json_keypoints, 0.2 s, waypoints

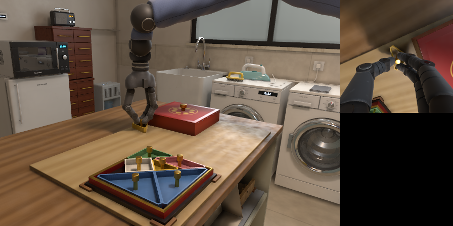R 946 -181 59, 0 0 -100, -52 -85 0, 2, tips 0 -14 177, 15 11 178, -15 11 178. Camera 398 580 352, 47 -84 -28, -87 -49 3
{"arm": {"points": [945.5, -180.1, 179.0, 951.8, -171.0, 58.9, 940.1, -190.1, 59.0], "thumb": [0.0, -14.0, 176.7], "index": [15.2, 11.0, 178.0], "middle": [-15.2, 10.7, 178.4]}}

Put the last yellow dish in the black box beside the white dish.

{"arm": {"points": [945.4, -180.0, 179.2, 951.0, -172.0, 59.2, 940.5, -189.0, 59.2], "thumb": [0.0, -9.8, 175.1], "index": [15.2, 9.8, 177.4], "middle": [-15.2, 6.7, 177.4]}}
